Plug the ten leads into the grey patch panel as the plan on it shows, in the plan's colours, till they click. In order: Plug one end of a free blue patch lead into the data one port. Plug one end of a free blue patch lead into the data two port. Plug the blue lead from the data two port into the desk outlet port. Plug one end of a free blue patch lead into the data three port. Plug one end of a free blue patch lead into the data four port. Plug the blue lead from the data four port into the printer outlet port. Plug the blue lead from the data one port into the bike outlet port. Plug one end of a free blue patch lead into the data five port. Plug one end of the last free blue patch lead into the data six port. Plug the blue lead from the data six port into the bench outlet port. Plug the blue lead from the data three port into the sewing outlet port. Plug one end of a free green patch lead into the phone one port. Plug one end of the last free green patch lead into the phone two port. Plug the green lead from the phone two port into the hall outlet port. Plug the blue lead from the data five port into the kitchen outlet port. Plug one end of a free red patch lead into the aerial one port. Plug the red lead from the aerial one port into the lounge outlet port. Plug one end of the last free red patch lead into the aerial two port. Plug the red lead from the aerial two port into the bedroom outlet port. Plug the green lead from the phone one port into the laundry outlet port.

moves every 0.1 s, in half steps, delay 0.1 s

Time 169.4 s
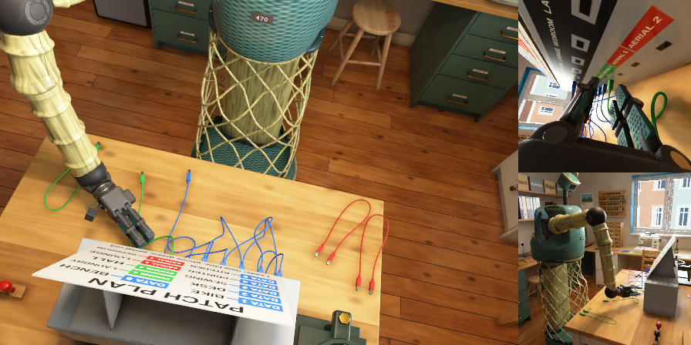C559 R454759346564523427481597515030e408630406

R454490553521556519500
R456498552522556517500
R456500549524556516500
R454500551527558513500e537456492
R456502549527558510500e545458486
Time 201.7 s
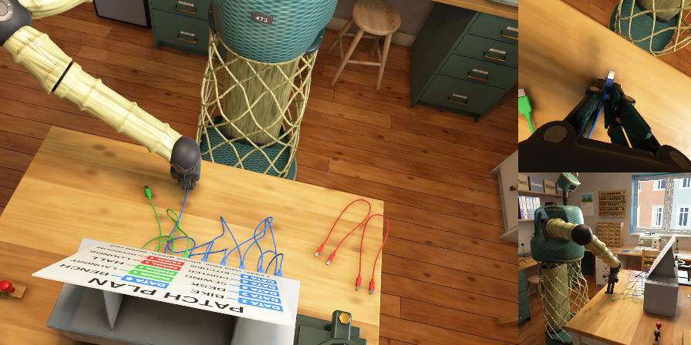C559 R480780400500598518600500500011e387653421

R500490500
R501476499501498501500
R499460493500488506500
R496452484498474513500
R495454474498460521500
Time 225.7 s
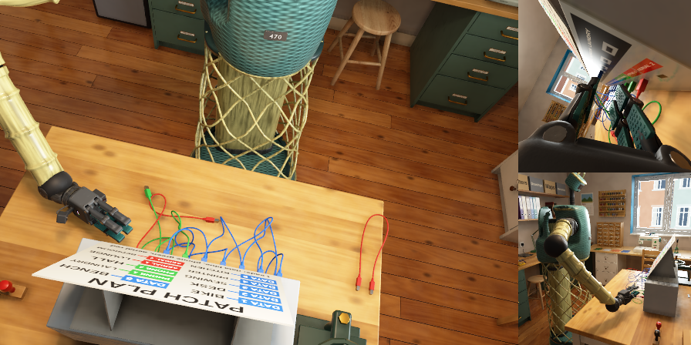C559 R443752349580491441495598479030e355664447

R542482514483544522500
R542486514487538530500
R541490516493532538500
R539492514497524542500
R537494514500514545500
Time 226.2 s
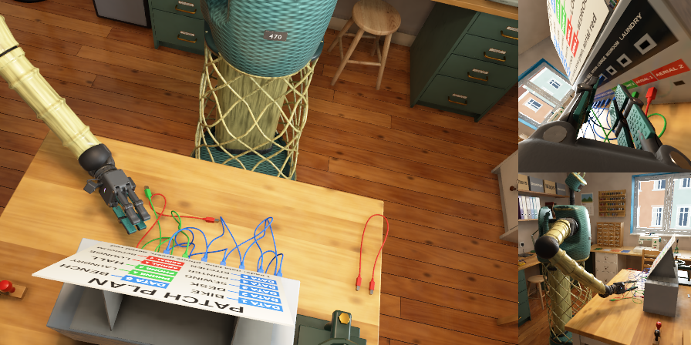C559 R453749352559502419464590475030e353664454

R535496513502508548500
R535498513502502548514
R535500513502494548500
R531500512504490547500
R531500512504488547500
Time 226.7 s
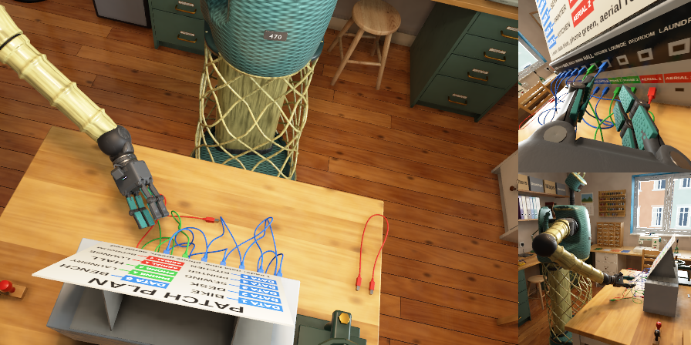C559 R462749356551527418428566477044e352662456

R531502512504482547500
R531504512504480547500
R528504512504478544500
R527504510505476542500e515456449
R525506509505476540500
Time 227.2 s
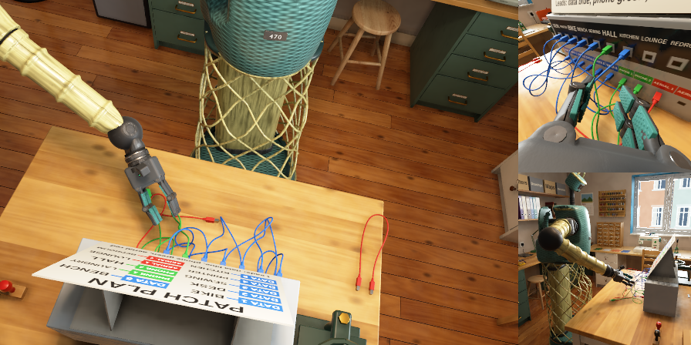C559 R470749359548550428412533465044e354654449

R531508512507468544500e537428415
R537510514509460552500e553408394
R537512514511456554500e569398385
R537512514512456550500e584394380
R532514513514460540500e596396386
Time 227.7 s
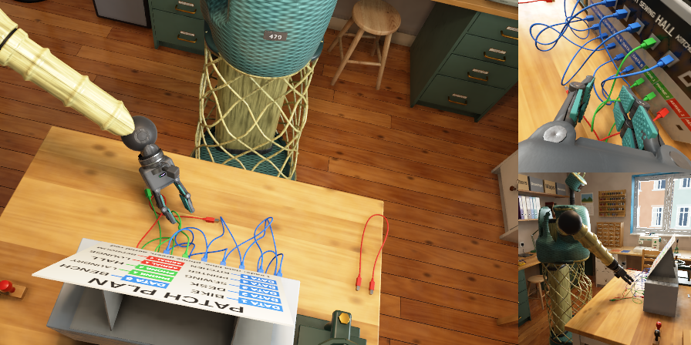C559 R478752363542574448422500437044e364635426

R527512510512464533500e607396392
R523512509513468527500
R524512510511470526500
R525512509511472523500
R525514509511472520500
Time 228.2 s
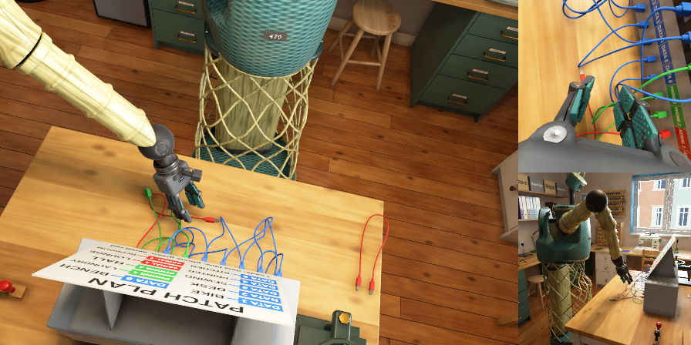C559 R485755366533589469447490416044e392610400

R524516510514470520500
R525518512514470520500e655440435
R528522512514468517500e652460443
R527528513515468516500e655472449
R520532509514472514500e649484457
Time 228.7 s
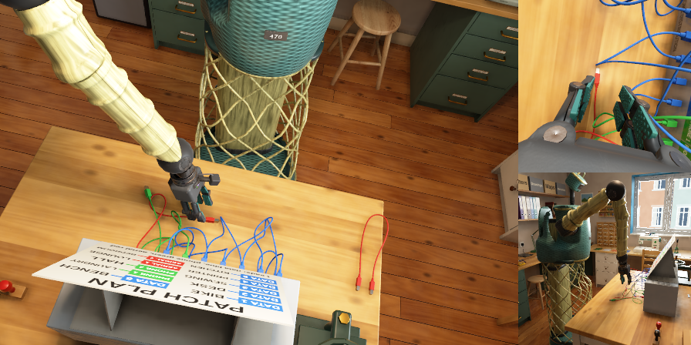C559 R492760369524596488475494403044e429594382

R514532506511478509500e619498467
R506528503506488506500e565510478
R500522503
R499512501500498500500
hold
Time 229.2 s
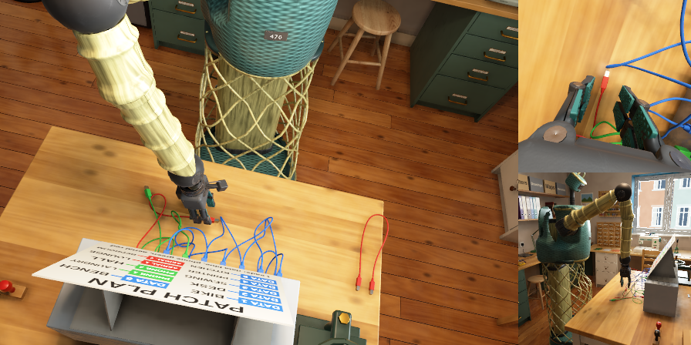C559 R494768370519598497488500401044e453594374

hold
R501502501500500503480
R496522501501498510500
R491544503503496517500
R496548501
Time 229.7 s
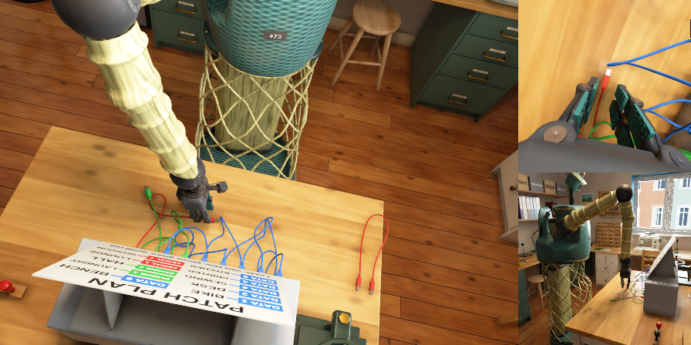C559 R493771370515599498490500401025e457596372

R500542500500500506500
R497532500
R496522501
R500510500
hold
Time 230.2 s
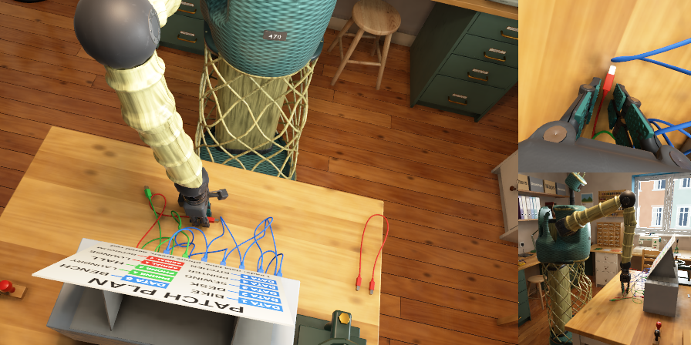C559 R493780370510599499490500400024e464604368

R503504500
hold
R503504500500500497490
R503504500499500499490
R503504500500500500490
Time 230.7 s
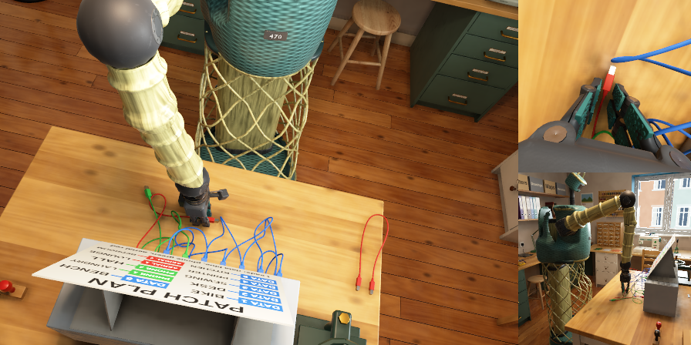C559 R493780370510599499490500400016e465604368

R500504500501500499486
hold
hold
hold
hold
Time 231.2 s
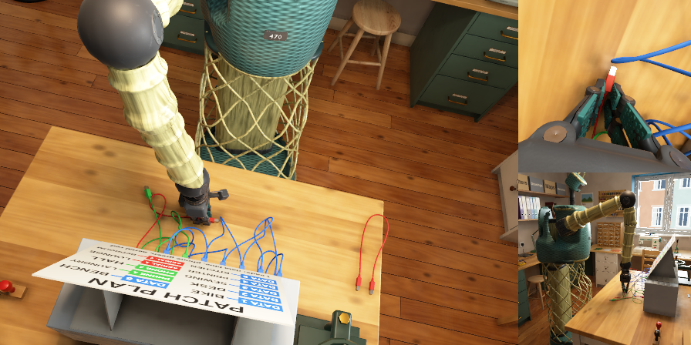C559 R493780370510599499490500400011e465604368

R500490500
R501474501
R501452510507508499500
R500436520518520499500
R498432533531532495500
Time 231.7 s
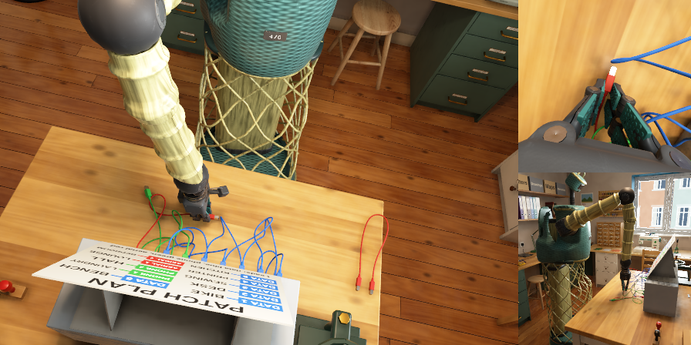C559 R493773371511599502486504401012e467599370

R494434540538540490500e586438530
R483438534543542486500e562458523
R473442521543544483500e524474516
R465446507540544481500e484488507
R462450498538544476500e453498501
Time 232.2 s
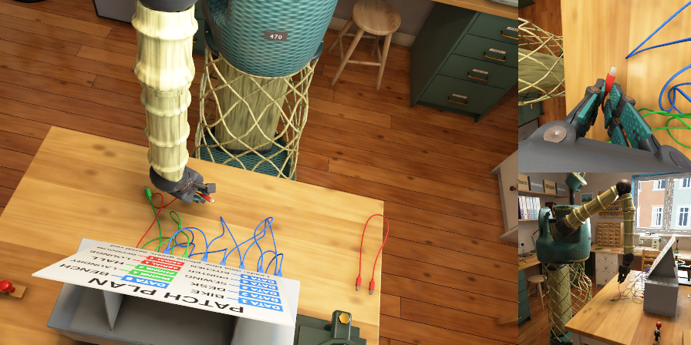C559 R489756379528592528455539420011e481584377

R460452491537544472500e424508497
R459458487534546469500e401516496
R459464481530546468500
R459468478527544465500
R456472473524544462500
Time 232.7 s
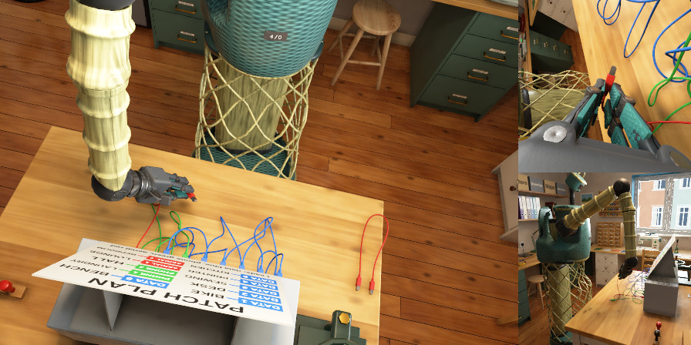C559 R478744375564569534444572458011e460586377

R455480466522544462500e367550510
R455490457517546461500e368564514
R458500452514546458500e365576520
R461510449510546456500e367590524
R462516445507546456500e375596527
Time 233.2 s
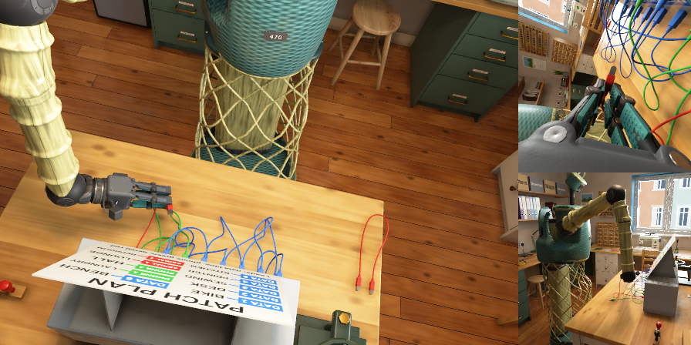C559 R467741365593536511465593491011e426600381

R468520439505546459500e389598530
R476520436502542462500e408600529
R488518439499534470500e436586521
R495514446497526477500e465564510
R500510460
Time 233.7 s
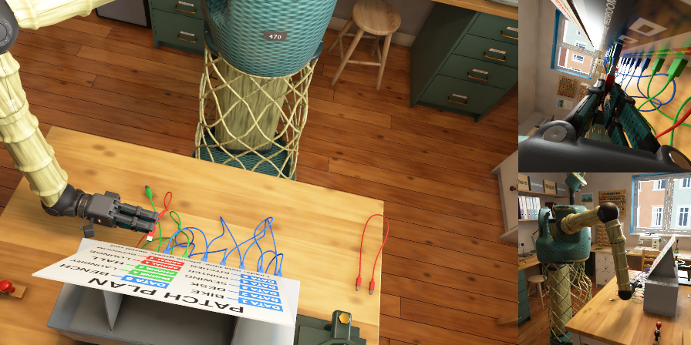C559 R460746348598503479497600501011e401625387

R503506475500506497500
R503502486
R501500496
hold
hold
hold
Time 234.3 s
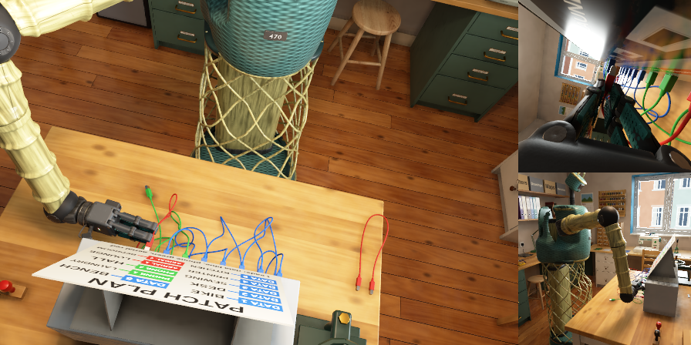C559 R461747344597500474500600500011e400630387

R499500493
R497500486
R497500486
R499500487
R500498489
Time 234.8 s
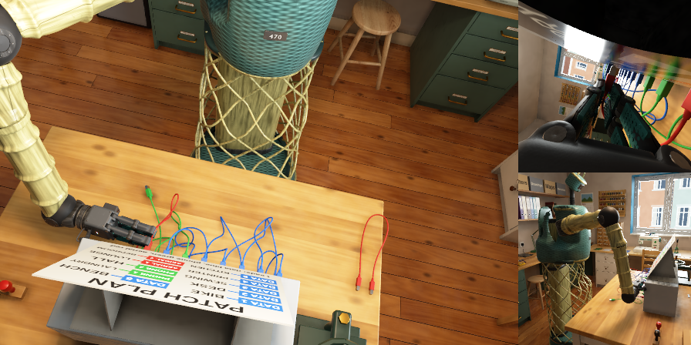C559 R460747341597500474500600500011e400630386

R500498492
R501498490
hold
hold
R501500499
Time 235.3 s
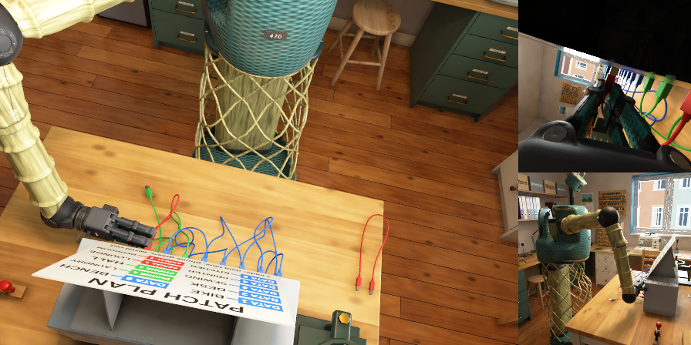C559 R460747340597500475500600501011e400631386

R501500510
R501498513
R503498506
R503498497
R501500490
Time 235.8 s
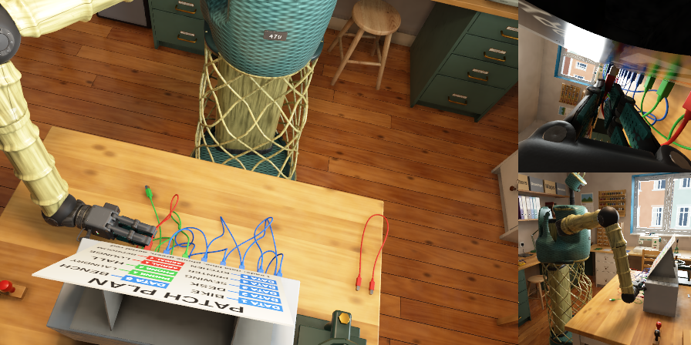C559 R460747341597500474500600500011e400630386

R500500489
R499498490
hold
hold
hold
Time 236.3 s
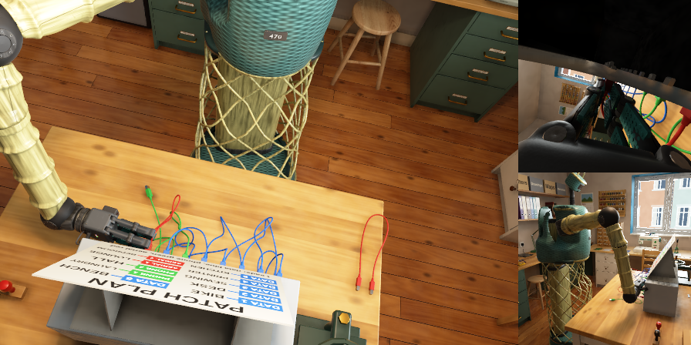C559 R460747339597501475500600501011e400631386

hold
R499498490e506504494
R500498483e510500493
R499498479
R499498479
R499498482
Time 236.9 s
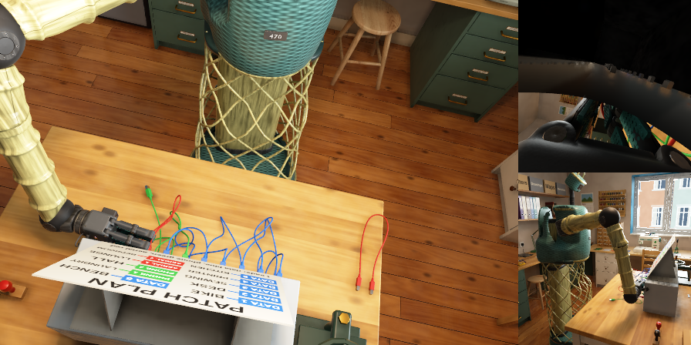C559 R460747338597501474499600500011e401631385

R499498487
R500498494
R501498501
hold
R503498503
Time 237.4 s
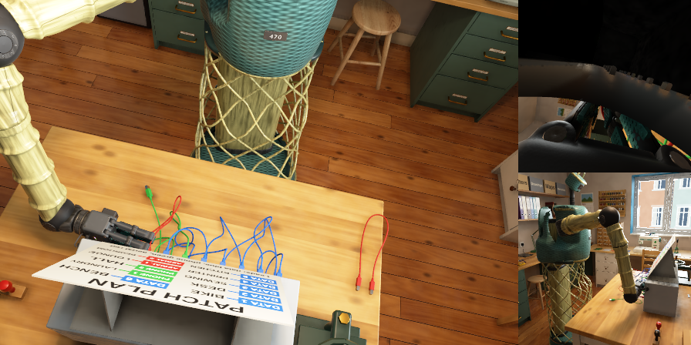C559 R460747337596501474499600501011e401631385

hold
hold
R504498501499498499519
hold
hold
hold
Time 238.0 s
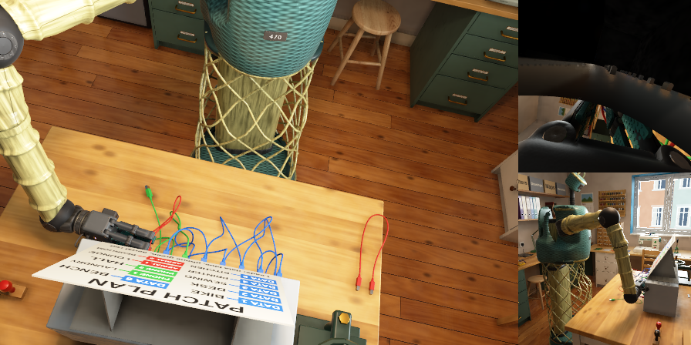C559 R460747337597500474500600500027e401631385

R494500503
R482500507
R466496517500500503500
R450492526501502507500e481478518
R452482528501502510500e486460520
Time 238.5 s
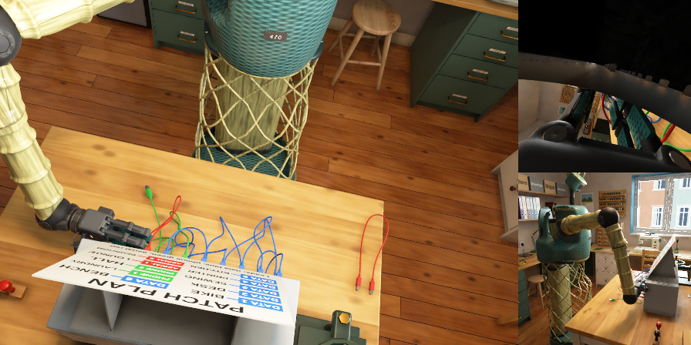C559 R454747340597501474499600500030e398629388

R470464521501500510500
R501452516503500511500
R537446517503502514500
R571448520501502518500e538408505
R599456523503502523500e559406495
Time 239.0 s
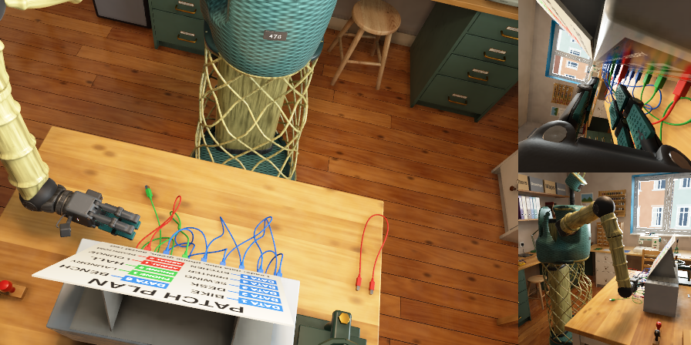C559 R452738345595511472489599502030e398615392

R619466524504502527500e571408492
R626472522505502528500e578414491
R624478521505502531500e585422489
R624484518505504531500e596424487
R629486514507504533500e612428485
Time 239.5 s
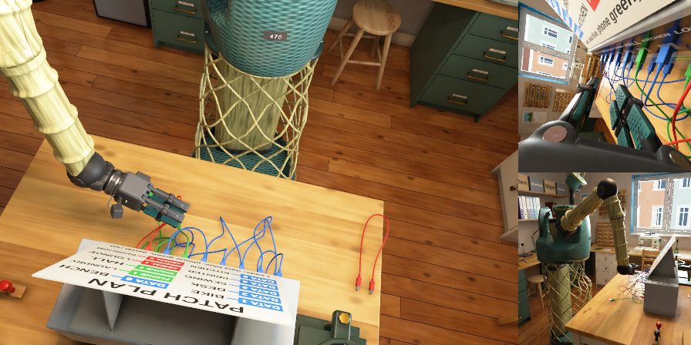C559 R482729350589535470465594507030e416592390

R627490510505504534500e626432485
R626492508505504534500e643436488
R622496504505504534500e637446494
R617498500505504531514e606462499
R608500495505504528500e613468504
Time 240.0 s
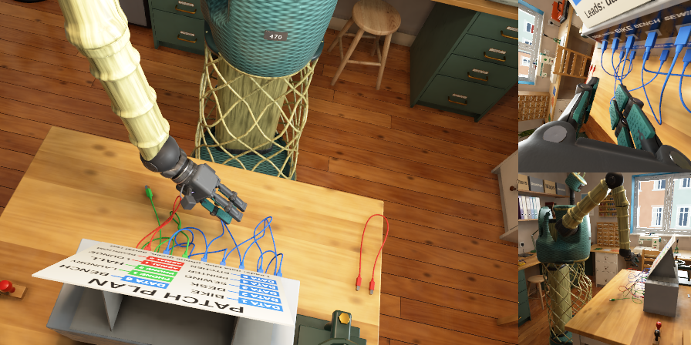C559 R516727353573562470439578513030e450575387

R598504494505502528500e644466510
R606508491504502530500e646476511
R620512488505504531500e634488511
R623520483507504533500e640500511
R620526480505504534500e653510518
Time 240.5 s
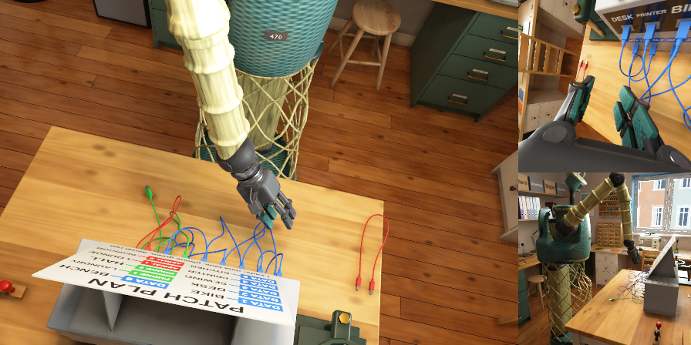C559 R546729350552581472421558519044e485568388

R615532477505504531500
R605534478504504527500
R564522485503502517500
R523508495
hold
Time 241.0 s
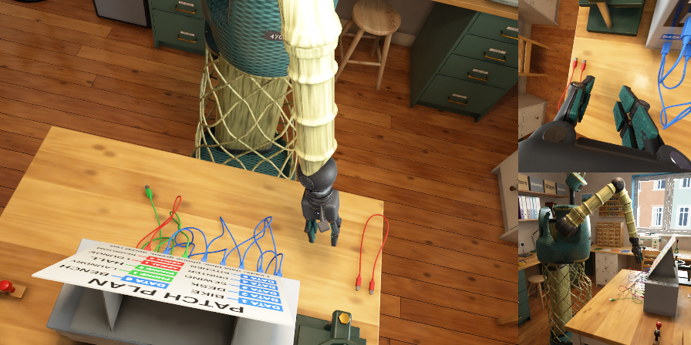C559 R574737345528593475409534524044e522573394

hold
hold
hold
R500500500
R499502501
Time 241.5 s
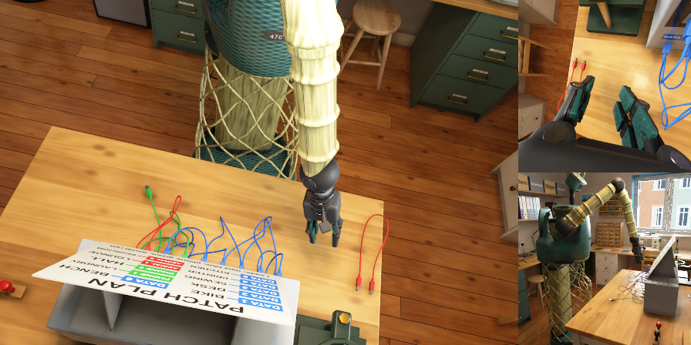C559 R574737345528593475409534524044e522573394

R506506506503498500500
R517512511504496501500
R525516517507494501500
R531522523510492501500
R537526526511490503500
